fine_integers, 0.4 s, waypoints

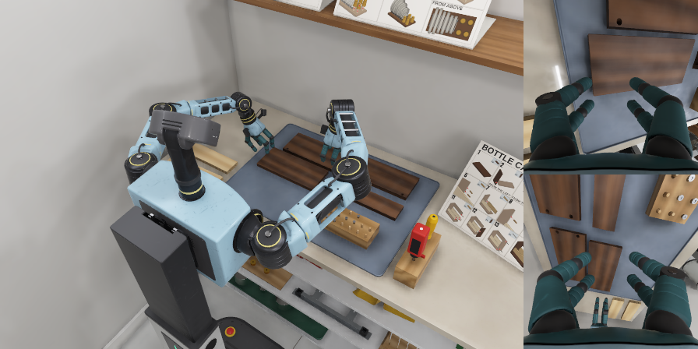R 603 -93 207, 7 17 -98, -98 -19 -11, 50, tips 19 -33 131, 19 32 131, -19 32 131, -19 -32 131. L 602 219 93, 11 -30 -95, -1 -95 30, 49, tips 19 33 131, 19 -33 131, -19 -33 131, -19 33 131. Base. Camera -424 -671 1291, 53 47 -71, 60 -79 -8
60304,-9264,20673,-22903,18768,765,4951,1856,-3331,13081,1857,3240,13087,-1857,3239,13086,-1857,-3241,13086,60239,21930,9275,28272,67,1615,4924,1880,3274,13129,1857,-3270,13086,-1857,-3290,13136,-1857,3295,13131,0,0,0

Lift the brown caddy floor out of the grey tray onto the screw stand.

60494,-6105,16506,-26495,11678,88,4983,1856,-3353,13083,1857,3287,13090,-1857,3288,13090,-1857,-3290,13090,60637,21650,8081,28226,-326,1711,4974,1879,3309,13161,1857,-3347,13157,-1857,-3318,13148,-1857,3331,13134,-16,-10,-2
